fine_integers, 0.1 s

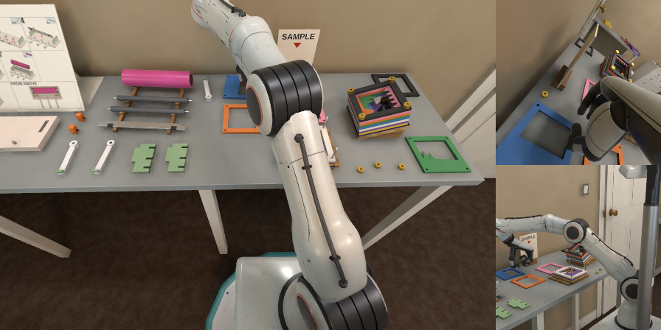R 710 118 815, 0 0 -100, -8 -100 0, 9, tips 24 44 155, 25 88 156, 9 62 105, -14 57 94, -30 56 85. Base. Head 0 54. Camera 15 157 1329, 58 0 -81, 0 -100 0
71041,11834,81498,31374,-1247,28,944,2450,4443,15490,2511,8845,15649,917,6190,10506,-1406,5725,9364,-3045,5551,8480,0,0,0,-14,9487

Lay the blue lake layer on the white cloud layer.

71330,11917,79989,31369,-1110,12,982,2451,4432,15493,2508,8831,15637,912,6196,10524,-1411,5729,9351,-2988,5555,8411,-1,15,1,-10,9481
